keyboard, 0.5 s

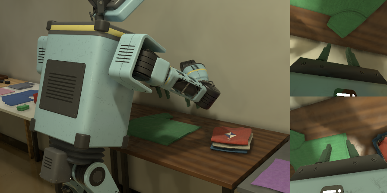R 228 505 1694, 13 98 14, 76 0 -65, 48. L 89 505 1902, 25 93 26, -75 1 67, 48. Base. Camera 1408, -1 26 97, 100 5 0

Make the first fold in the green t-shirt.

R> d1 f39 w1 L> f38 w2
